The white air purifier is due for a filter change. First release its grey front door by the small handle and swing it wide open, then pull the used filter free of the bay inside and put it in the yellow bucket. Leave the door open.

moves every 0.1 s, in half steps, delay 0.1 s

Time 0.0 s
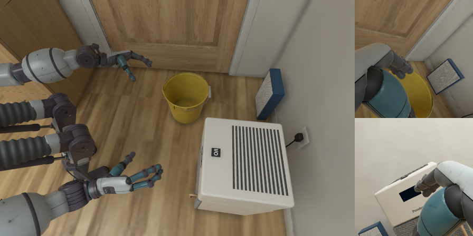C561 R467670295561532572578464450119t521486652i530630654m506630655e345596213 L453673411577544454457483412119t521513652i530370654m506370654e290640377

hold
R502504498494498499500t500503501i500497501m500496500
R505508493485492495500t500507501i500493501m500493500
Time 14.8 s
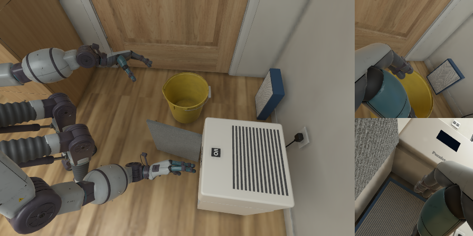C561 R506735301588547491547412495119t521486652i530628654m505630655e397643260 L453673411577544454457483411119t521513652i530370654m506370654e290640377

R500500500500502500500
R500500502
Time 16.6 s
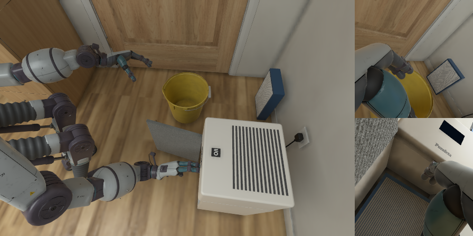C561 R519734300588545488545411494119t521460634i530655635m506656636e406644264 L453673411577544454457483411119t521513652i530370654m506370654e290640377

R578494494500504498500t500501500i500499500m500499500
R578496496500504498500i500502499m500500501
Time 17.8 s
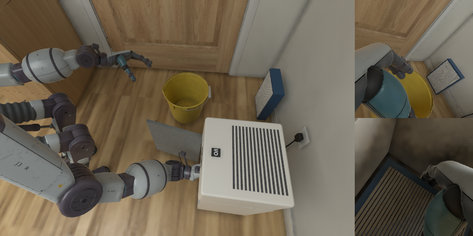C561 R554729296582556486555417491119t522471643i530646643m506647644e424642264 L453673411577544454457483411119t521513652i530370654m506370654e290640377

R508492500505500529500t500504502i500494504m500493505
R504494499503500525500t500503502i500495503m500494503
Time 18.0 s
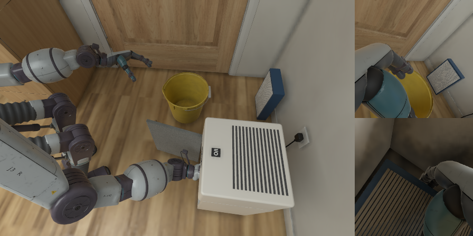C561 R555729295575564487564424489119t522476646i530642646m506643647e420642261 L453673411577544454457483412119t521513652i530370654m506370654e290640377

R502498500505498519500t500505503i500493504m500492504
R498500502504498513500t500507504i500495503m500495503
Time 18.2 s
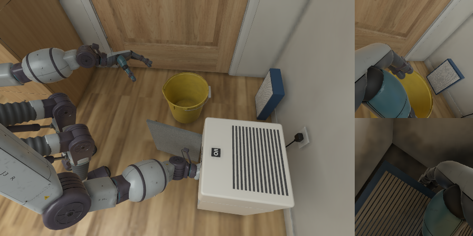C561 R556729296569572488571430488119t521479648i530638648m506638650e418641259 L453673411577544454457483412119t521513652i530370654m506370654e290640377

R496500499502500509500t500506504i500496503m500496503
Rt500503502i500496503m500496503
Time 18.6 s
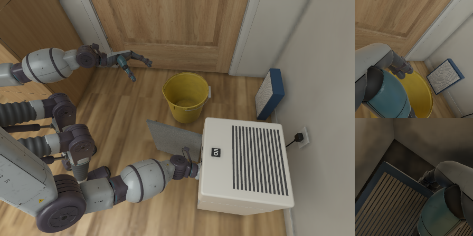C561 R555728296566574489573433487119t521484651i530635651m506633653e416641259 L453673411577544454457483412119t521513652i530370654m506370654e290640377

Rt500512503i500490503m500495501
Rt500520504i500486504m500492502
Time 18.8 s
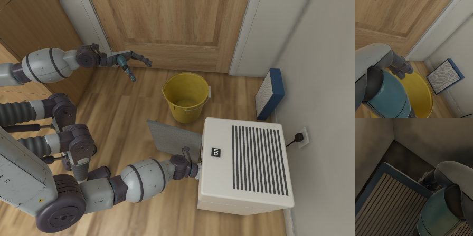C561 R555728296566574489573433487119t521489653i530631652m506631653e416641259 L453673411577544454457483411119t521513652i530370654m506370654e290640377

R500502500t500523503i500484504m500492501
Rt500518502i500486503
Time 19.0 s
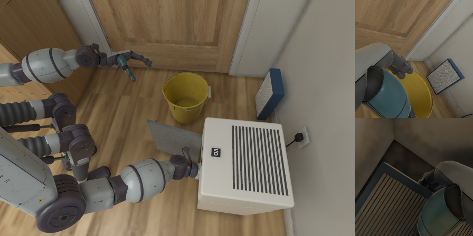C561 R555728296566574489573433487111t521496654i530628654m506627654e416641259 L453673411577544454457483411119t521513652i530370654m506370654e290640377

Rt501525502i500478504m500488500
hold
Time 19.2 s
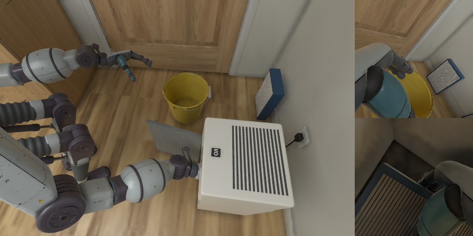C561 R555728296566575489574434487105t521498654i530625654m506621654e416641259 L453673411577544454457483411119t521513652i530370654m506370654e290640377

Rt501525501m500491500
R498506500
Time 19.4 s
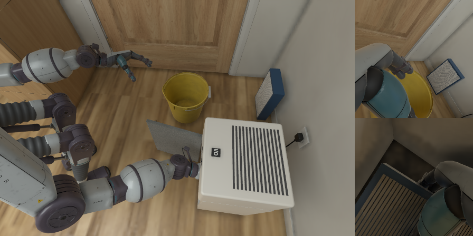C561 R555728296565575489574434487101t521498654i530624654m506615654e416641259 L453673411577544454457483411119t521513652i530370654m506370654e290640377

R496506499
R496506499
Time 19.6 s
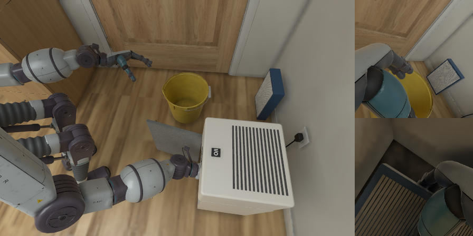C561 R555728296565575489574434487099t521500654i530624654m506613654e416642258 L453673411577544454457483411119t521513652i530370654m506370654e290640377

R494506501497498495500
R494506501
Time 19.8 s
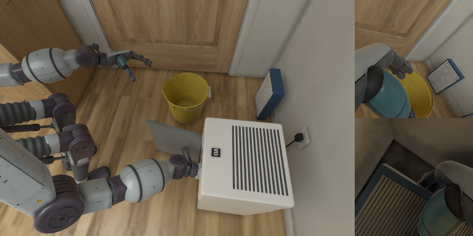C561 R555728296565575489574434487098t521500654i530624654m506613654e415641258 L453673411577544454457483411119t521513652i530370654m506370654e290640377

R492506500
R490506500
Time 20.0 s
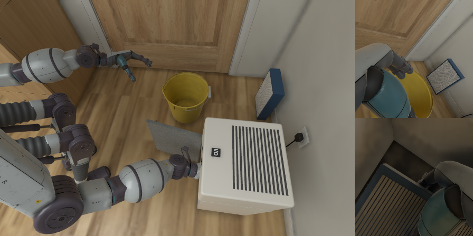C561 R554728296565575489574434487098t521500654i530624654m506613654e415641258 L453673411577544454457483411119t521513652i530370654m506370654e290640377

R488504500497500495500
R488504500497498493500
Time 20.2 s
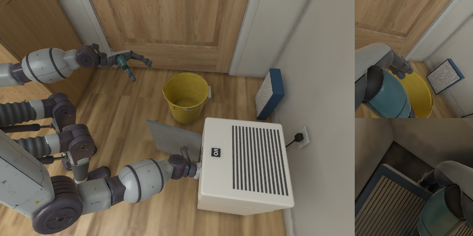C561 R553727296566575489573433487096t521501655i530623655m506613654e414641258 L453673411577544454457483411119t521513652i530370654m506370654e290640377

R487506502
R486506501
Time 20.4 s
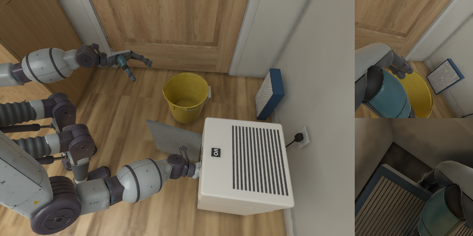C561 R551727296567574490573432488096t521501655i530623655m506613654e413641257 L453673411577544454457483411119t521513652i530370654m506370654e290640377

R482504501497498495500
R477504502497498493500
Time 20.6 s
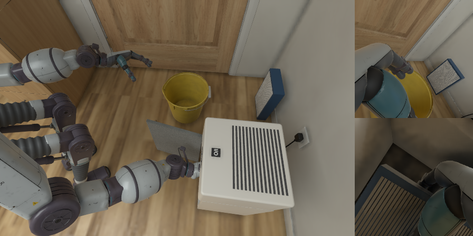C561 R550727296567573490572432488095t521503655i530622655m506613654e412641256 L453673411577544454457483412119t521513652i530370654m506370654e290640377

R475506501497498493500
R473506503497498493500
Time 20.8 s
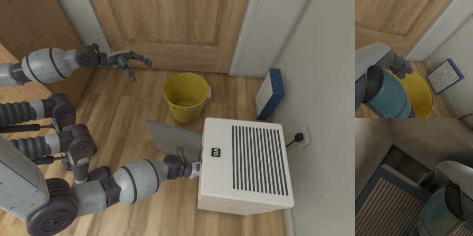C561 R548727296568572490571431488093t521504655i530621655m506613654e410641256 L453673411577544454457483411119t521513652i530370654m506370654e290640377

R471506503497498493500
R469506502497498493500t502517501i499484502
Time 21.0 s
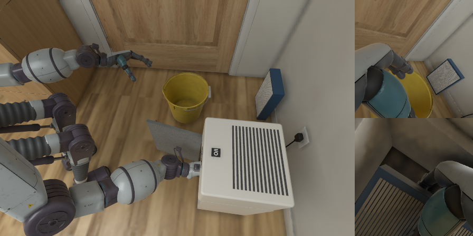C561 R545726297570571489570430489091t522505655i530620655m506613654e409641255 L453673411577544454457483412119t521513652i530370654m506370654e290640377

R467506502498498491500
R465506502498498491500
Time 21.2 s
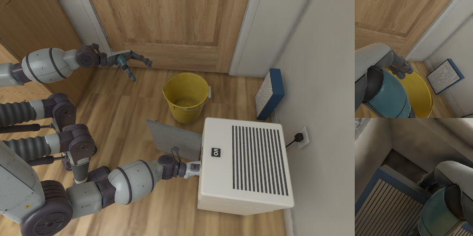C561 R541726297572569490568428490088t522507655i530618655m506613654e407641254 L453673411577544454457483412119t521513652i530370654m506370654e290640377

R463506503t501520499i499483501m500496500
R461504503498498498500
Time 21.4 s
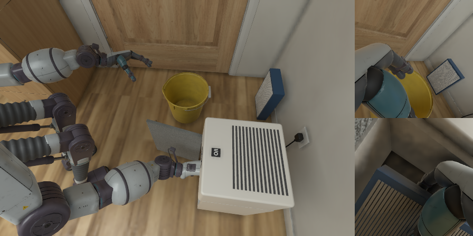C561 R539726297573568490567426490086t522508656i529616656m506613654e405641253 L453673411577544454457483412119t521513652i530370654m506370654e290640377

R459504502i500485500
R461504503500498500500t500518498i500485500m500496500
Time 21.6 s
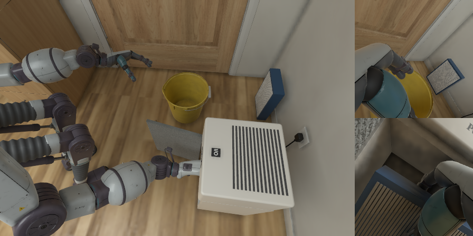C561 R534727298573568490567427491078t523512655i529612656m506609654e402640252 L453673411577544454457483412119t521513652i530370654m506370654e290640377

R461502503t500518497i500485499m500495499
R460500505t501519497i500487499m500492499
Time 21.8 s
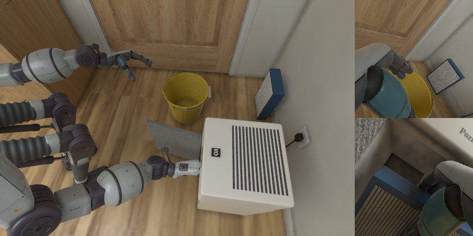C561 R529727298572569490568427491064t522520654i529601655m506606654e399640251 L453673411577544454457483412119t521513652i530370654m506370654e290640377

R462498505t502522495i500484498m500486499
R466500506t502523495i500483497m500486499
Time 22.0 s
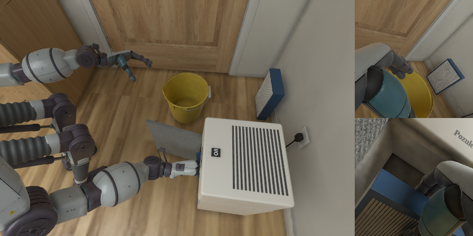C561 R526727299572568491568427491061t522521654i529600655m506604654e396640250 L453673411577544454457483412119t521513652i530370654m506370654e290640377

R473500503t501524495i500483497
R479500504500500500500t501526495
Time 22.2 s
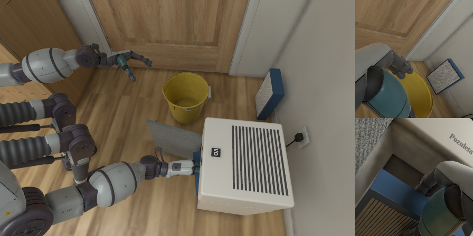C561 R523727299572568490568427491059t522520653i529597654m506601654e394639250 L453673411577544454457483412119t521513652i530370654m506370654e290640377

R484500501i500486498
hold
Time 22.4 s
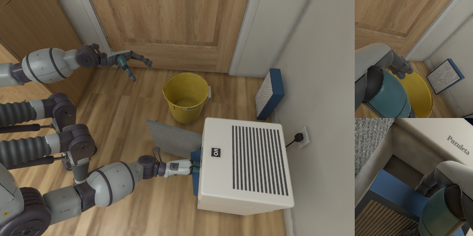C561 R521728299572569490568427491059t522520654i529596654m506600654e393639249 L453673411577544454457483411119t521513652i530370654m506370654e290640377

hold
hold
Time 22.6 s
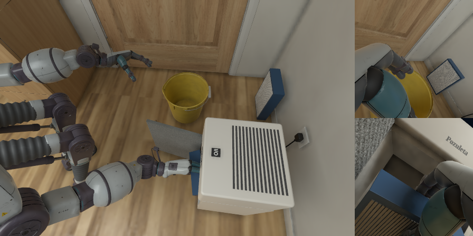C561 R520728299572569490568427491059t522520654i529596654m506600654e393639249 L453673411577544454457483411119t521513652i530370654m506370654e290640377

R487486502500502500500
R473470505500504502500
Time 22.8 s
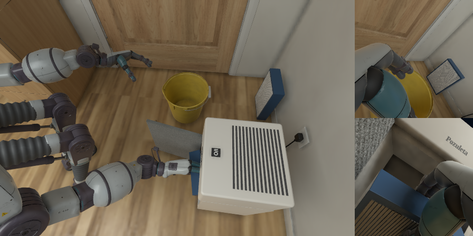C561 R520727299572569490568427491059t522520654i529596654m506600654e392639249 L453673411577544454457483411119t521513652i530370654m506370654e290640377

R456460508501506504500e440492495
R448456508501506504500e431490497
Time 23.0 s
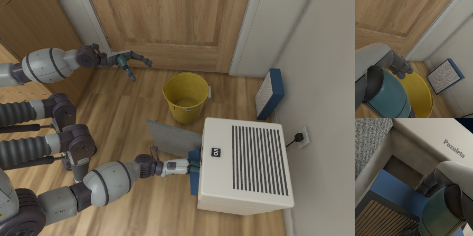C561 R516723300570570489570429490059t522520654i529596654m506600654e386638248 L453673411577544454457483412119t521513652i530370654m506370654e290640377

R435454508499508504500e428486493
R425450510499508506500e444478475
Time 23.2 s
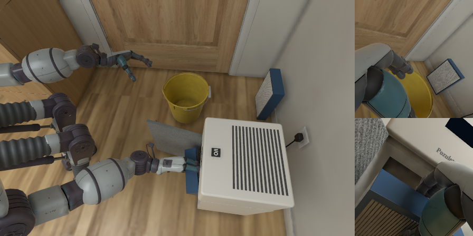C561 R511720301569572488571430488059t522520654i529596654m506600654e379637248 L453673411577544454457483412119t521513652i530370654m506370654e290640377

R414444512499510506500e445472467
R410438514499510508500e455468459
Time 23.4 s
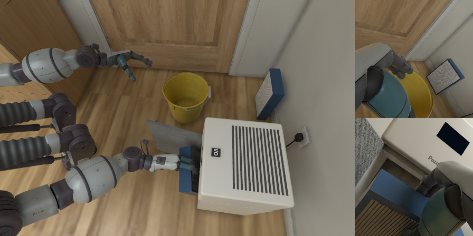C561 R503715301566573485572432487059t522520654i529596654m506600654e373634244 L453673411577544454457483412119t521513652i530370654m506370654e290640377

R410428514499512508500e445468469 L497500506500498500500
R418416513497510507500e449468470 L493498513
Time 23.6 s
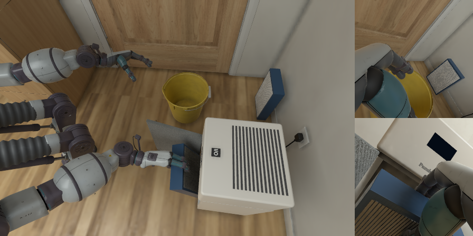C561 R491707303562576482574435483059t522520654i529596654m506600654e368630240 L453673411577544454457483411119t521513652i530370654m506370654e290640377

R430404513493506507500e466468463 L488494522500494500500
R443398512486502508500e475468461 L484494532500492500500
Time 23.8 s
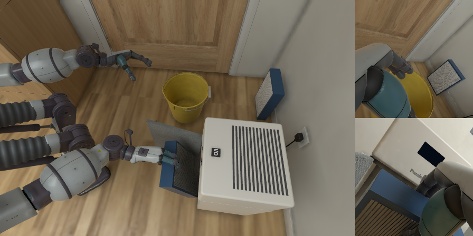C561 R484698304559578479576437483059t522520654i529596654m506600654e363627236 L452673413578544455458483411119t521513652i530370654m506370654e289640377

R449394513485500505500e469470472 L480492541500490500500
R446392516486500501500e458472484 L476492550500488500500
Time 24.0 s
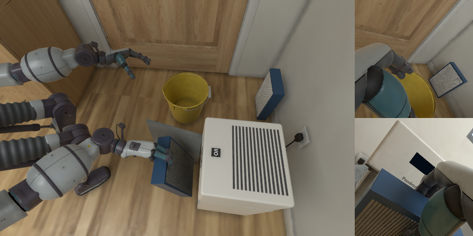C561 R480690305557578476578439485059t522520654i529596654m506600654e360624233 L450672416579543457461483410119t521513652i530370654m506370654e289640376

R445392520488498500500 L471490556500486500500
R449394523490498498500 L469488559500484500500e489494494
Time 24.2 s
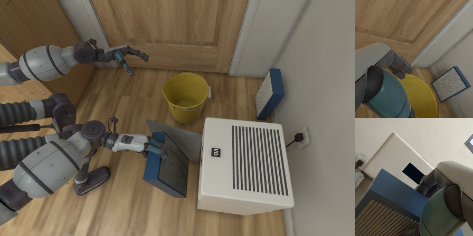C561 R474679306557578473578439488059t522520654i529596654m506600654e356621232 L448671421581543460464483408119t521513652i530370654m506370654e288639375

R450396527490498498500e475482491 L468488563500484500500e485494505
R451396532490500498500e501490486 L469486565500482500500e489494502
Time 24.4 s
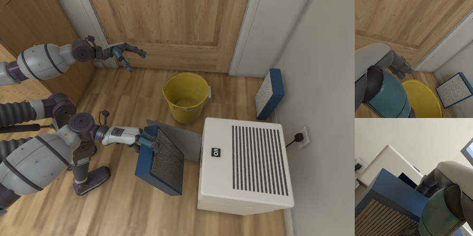C561 R469668309557577471578439491059t522520654i529596654m506600654e352619231 L445670428583543465470483406119t521513652i530370654m506370654e286638375

R451398535492498499500e501496492 L469488565502482500500e496498491
R454400540493498497500e485502514 L470488562502484500500e501500484
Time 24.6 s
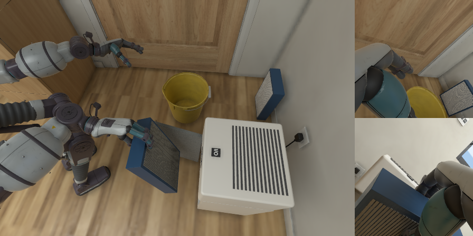C561 R462655313557576469578438493058t522520654i529596654m506600654e353618230 L441668436585544471477483404119t521514652i530370654m506370654e285638375

R454400548493498497500e498514520 L471490558500486500500e503500486
R459402555493498495500e518524524 L474488554500486500500e498498498
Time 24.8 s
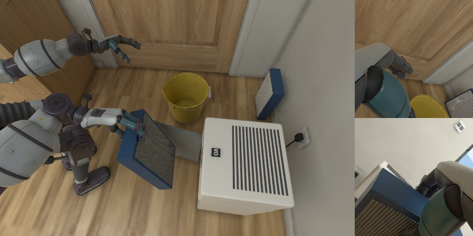C561 R458648316558575468578438495058t522520654i529596654m506600654e352619232 L438667441586544475480483403119t521514652i530370654m506370654e285638374

R464406562495496495500e537538531 L477492545500488500500e492496511
R465412569495496495500e544550547 L481492537500490500500e494498509
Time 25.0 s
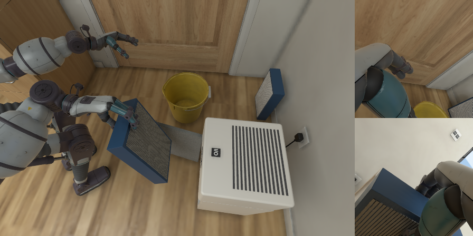C561 R453635323559573467577437497059t522520654i529596654m506600654e355622235 L435666448588544479486483403119t521514652i530370654m506370654e284638375

R469414578495494495500e560562562 L487496528500492500500
R476422585495494495500e543562585 L492496519500494500500
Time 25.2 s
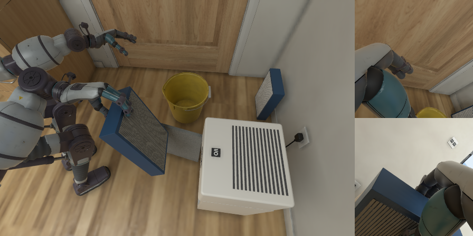C561 R450626331561572467576436500059t522520654i529596654m506600654e360628240 L434666451588543482488483402119t521514652i530370654m506370654e284638376

R484430595495494495500e518558609
R489440602497494495500e528558619
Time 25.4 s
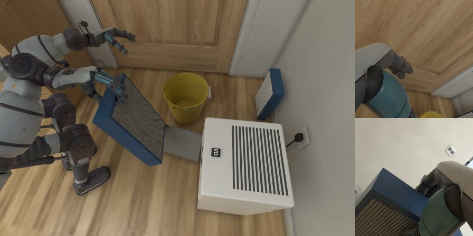C561 R448619339562571467576435502058t522520654i529596654m506600654e362634251 L433665452588544483489483402119t521514652i530370654m506370654e284638375

R500452608497490493500t500527495e562558613
R510466610499488494500e598558606 L500500500
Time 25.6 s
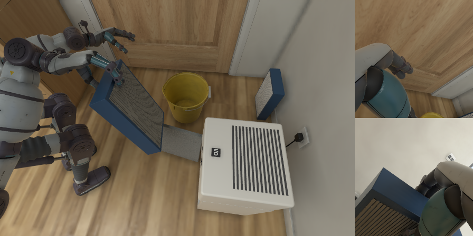C561 R447614350564570468575434505059t522520654i529596654m506600654e367640263 L433666452588544483490483402119t521514652i530370654m506370654e285638375

R520482612499488494500e611548600
R527496615501488494500e612536594
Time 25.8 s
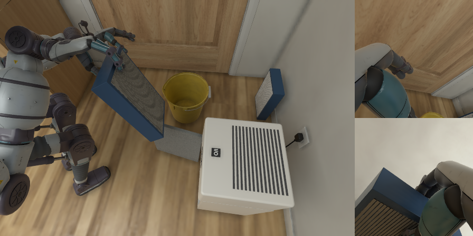C561 R449612361567568471573432508059t522520654i529596654m506600654e377645273 L433665452588544483490483402119t521514652i530370654m506370654e285638375

R538512613501486496500e593524579
R545524608503484496500e571514564
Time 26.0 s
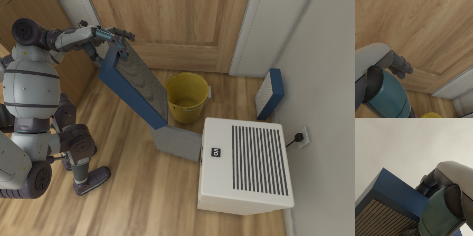C561 R451612370568568473572431510059t522520654i529596654m506600654e387647282 L433665452588544483490483402119t521514652i530370654m506370654e285638375

R551538599504482499500e557508543
R554548592506482499500e554504528 L500500500
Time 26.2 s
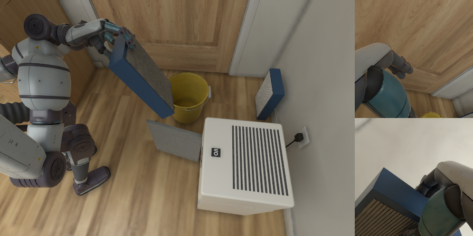C561 R457616383570567478571431514059t522520654i529596654m506600655e393648288 L433665452588544483490483402119t521514652i530370654m506370654e285638375

R560560582506480499500e555502510
R561568575506478501500e562500497
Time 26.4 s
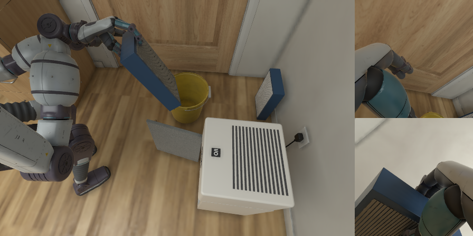C561 R462620390571568482570431516059t522520654i529596654m506600655e398648290 L433666452588544483490483402119t521514652i530370654m506370654e285638375

R565576563507474503500e599496480
R565580555509472506500e608490465
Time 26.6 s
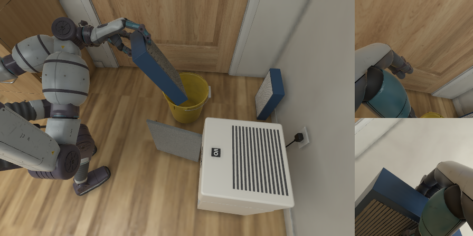C561 R468627398572569488570431521059t522520654i529596654m506600655e406648289 L433666452588544483490483402119t521514652i530370654m506370654e285638375

R570586542511470508500e576490453
R565588533510468512500e547488444
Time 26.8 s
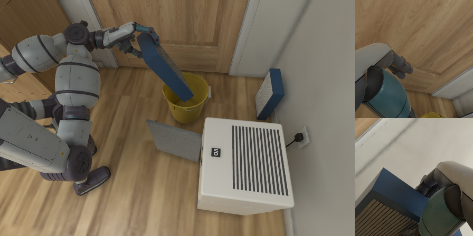C561 R475635403571570496569432525059t522520654i529596654m506600655e414647285 L433666452588544483490483402119t521514652i530370654m506370654e285638375

R556582519510466514500e547484434
R545568509510466514500e558478430
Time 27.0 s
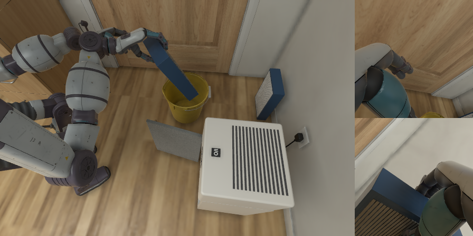C561 R481644407568574505569434531059t522520654i529596654m506600655e419646280 L433665452588544483490483402119t521514652i530370654m506370654e285638375

R533552500510470514500e553478433
R523536498510474514500t499527495e548478442
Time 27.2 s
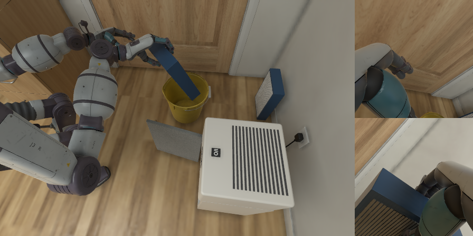C561 R485651408563577515568437537059t522520654i529596654m506600654e424644274 L433666452588544483490483402119t521514652i530370654m506370654e285638375

R513524498508478512500
R509518496506482509500
